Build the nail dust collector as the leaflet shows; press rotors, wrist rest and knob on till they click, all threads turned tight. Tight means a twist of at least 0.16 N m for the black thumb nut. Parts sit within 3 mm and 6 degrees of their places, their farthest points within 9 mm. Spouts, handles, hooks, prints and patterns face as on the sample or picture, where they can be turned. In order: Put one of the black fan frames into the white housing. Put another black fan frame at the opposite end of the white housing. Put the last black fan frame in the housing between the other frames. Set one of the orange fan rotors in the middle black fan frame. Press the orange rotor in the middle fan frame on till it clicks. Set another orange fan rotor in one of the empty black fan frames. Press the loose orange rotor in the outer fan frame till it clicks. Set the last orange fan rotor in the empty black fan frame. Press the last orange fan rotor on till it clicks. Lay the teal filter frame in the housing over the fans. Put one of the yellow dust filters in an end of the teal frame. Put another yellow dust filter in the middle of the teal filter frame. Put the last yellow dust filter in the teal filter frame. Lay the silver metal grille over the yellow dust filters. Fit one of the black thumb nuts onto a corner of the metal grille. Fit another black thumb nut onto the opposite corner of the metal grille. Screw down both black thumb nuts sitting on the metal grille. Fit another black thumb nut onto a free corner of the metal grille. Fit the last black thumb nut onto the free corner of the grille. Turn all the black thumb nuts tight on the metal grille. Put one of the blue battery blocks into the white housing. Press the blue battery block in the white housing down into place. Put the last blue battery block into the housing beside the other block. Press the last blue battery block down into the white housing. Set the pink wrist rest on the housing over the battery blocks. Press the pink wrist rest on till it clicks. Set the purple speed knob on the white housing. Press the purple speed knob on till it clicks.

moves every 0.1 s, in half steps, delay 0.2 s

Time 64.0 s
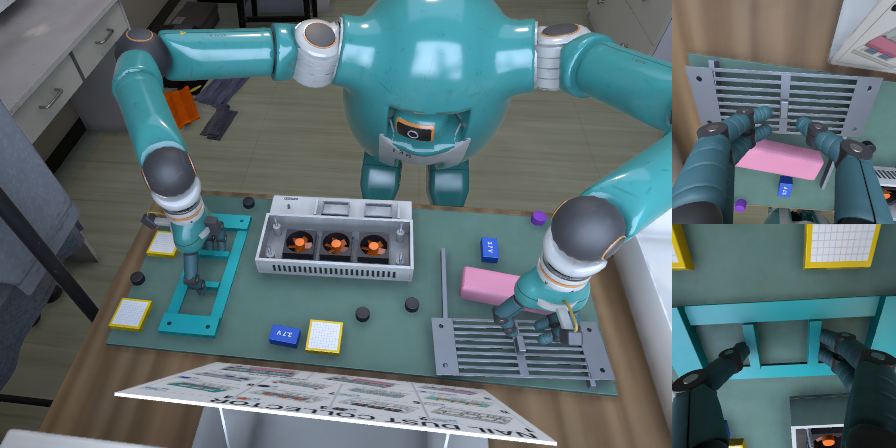C550 R435676372500600499513501599073t500454645i512544646m488544646e409613442 L564665331500600500400500506026t500522645i512479647m488479647e622606378

hold
hold
R500484497
R501466499
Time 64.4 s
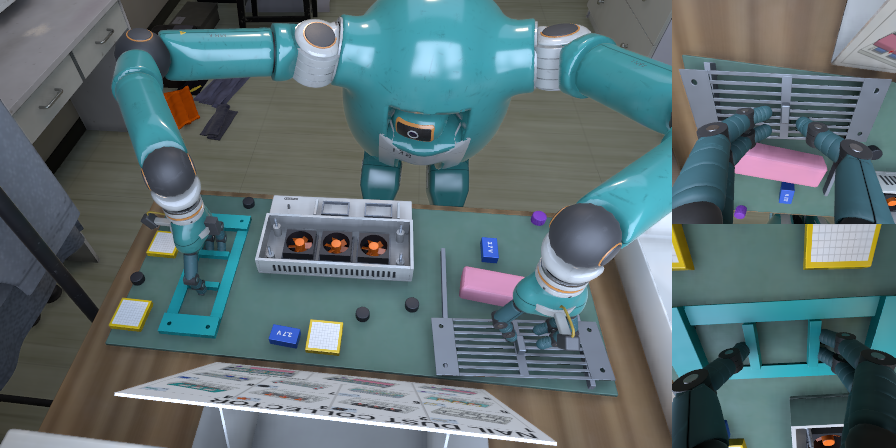C550 R435676372500600499513501599073t500454645i512544646m488544646e409613442 L564666331500600500400500506026t500522645i512479647m488479647e623606378

R517442504499490501500e504482499
R535430506500478500500e507476493
R556440508501458501500e508486485
R573462512501438501500e509492478
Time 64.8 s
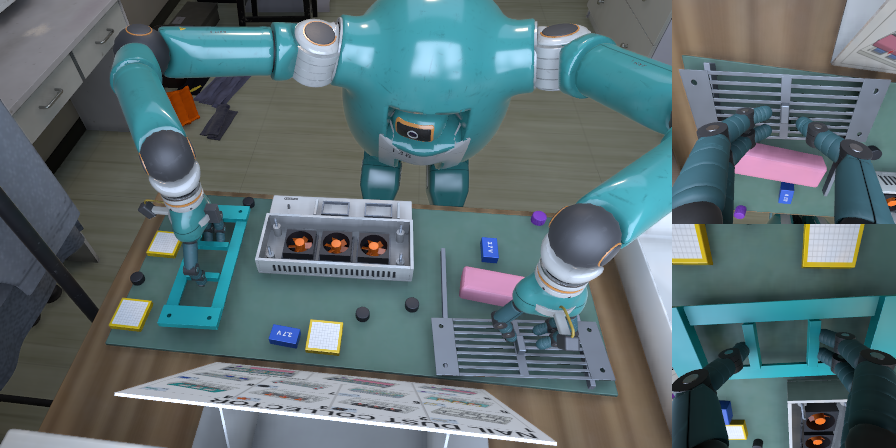C550 R438665372500600498505502600073t500453645i512544646m488544646e410609441 L564666331500600500400500506026t500522645i512479647m488479647e623606378

R580478513500432500500e513498469
R583482514500430500500e513502467
R583486514500430500500e517498463
R584486512500430500500
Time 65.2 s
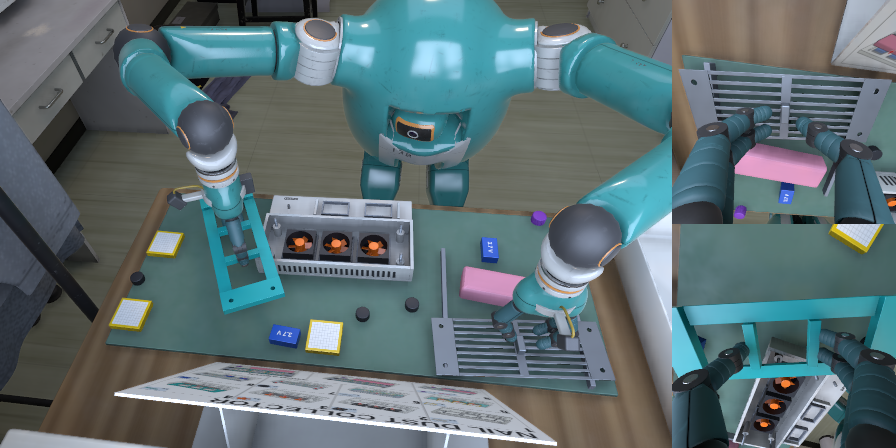C550 R456658375500600499457501590073t500453645i512544646m488544646e412609435 L564666331500600500400500506026t500522645i512479647m488479647e623606378

R583486511501430501500
R583486511503430500500
R583488514501432499500
R583494514500434500500
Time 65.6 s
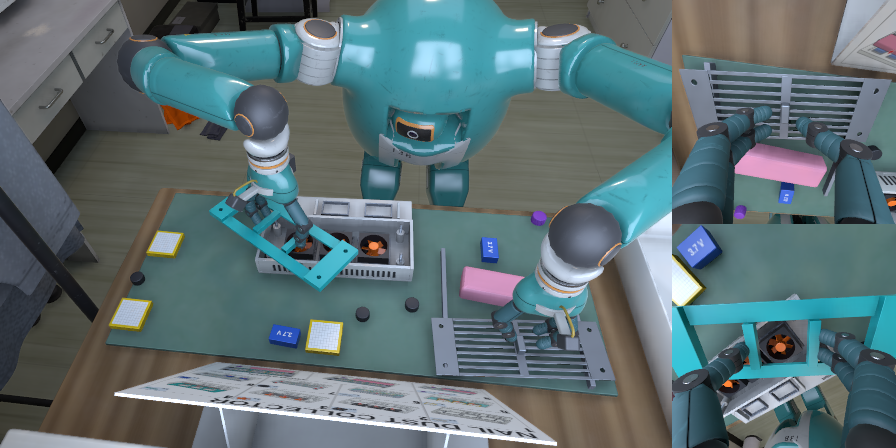C550 R474655378499600499416500555073t500453645i512544646m488544646e418608425 L564666331500600500400500506026t500522645i512479647m488479647e623606378

R575506510500444500500e533502453
R563522510500456500500e530502462
R538530506500476500500e518510475
R515528502
